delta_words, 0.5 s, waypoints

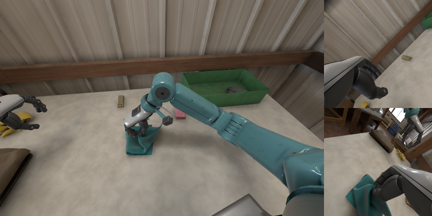R -86 412 271, 7 100 0, -99 7 -9, 1, tips 15 42 122, 21 58 125, 4 58 124. L -398 305 263, -2 93 37, 3 37 -93, 39, tips 15 -20 124, 21 -74 125, 4 -74 125. Base. Head -22 45. Camera 498, 0 71 71, 100 0 0

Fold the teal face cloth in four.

R left 15 up 13 tipaway 0 close 1t502513495i499489496m500497499 L right 0 close 1t500500500i500500500m500500500 B500500500 E500500
